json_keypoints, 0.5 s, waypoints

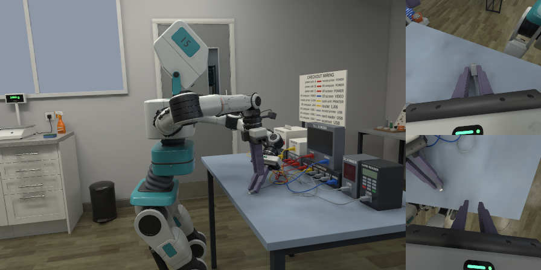R 387 -316 144, 11 2 -99, 20 -98 1, 26. L 393 -165 19, -50 -51 -70, -71 71 0, 19. Base. Camera 191 -1325 444, -1 99 -15, 100 0 -5
{"right": {"points": [373.9, -318.3, 263.6, 382.7, -293.7, 144.2, 392.1, -338.5, 144.4]}, "left": {"points": [453.7, -104.1, 103.1, 379.1, -150.9, 19.2, 407.0, -178.8, 19.2]}, "base": [0.0, 0.0, 0.000]}

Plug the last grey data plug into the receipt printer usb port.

{"right": {"points": [373.8, -318.4, 263.6, 382.5, -293.6, 144.2, 391.9, -338.5, 144.4]}, "left": {"points": [454.8, -104.6, 125.7, 386.7, -156.4, 40.9, 400.5, -170.9, 41.0]}, "base": [-0.1, -0.1, 0.000]}
